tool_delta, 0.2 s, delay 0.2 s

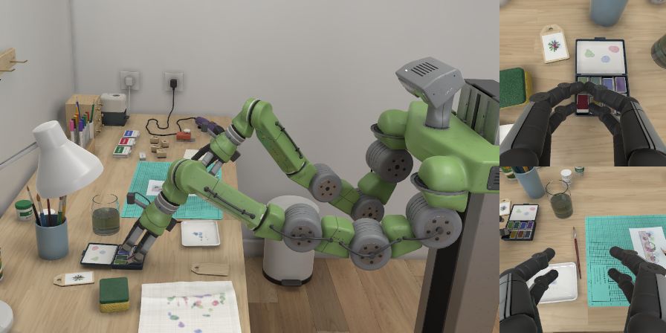R -125 660 1592, -67 74 -4, -6 0 100, 78, tips 18 -47 147, 18 47 147, -18 47 147, -18 -47 146. L -260 761 1318, -55 83 0, -1 0 100, 0, tips 18 9 144, 18 -5 143, -18 -15 146, -18 16 147. Camera 811, 2 37 93, 100 -5 0

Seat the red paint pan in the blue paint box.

R500500500500500500501t500500500i500500500m500500500r500500500 L496500508499500501500t500499500i500502500m500511496r500489496
